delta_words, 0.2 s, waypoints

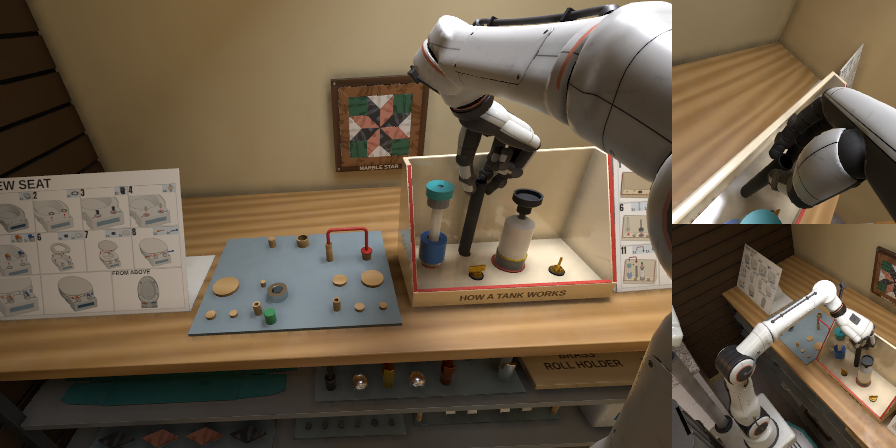R 273 320 618, -2 99 10, 94 -1 33, 13, tips 21 49 175, 34 81 177, 8 86 177, -14 61 79, -31 60 72. Base. Camera 531, -3 54 84, 100 5 0

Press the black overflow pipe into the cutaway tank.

R down 2 close 13t503527490i497487495m500486494r500500500l500501500 B500500500
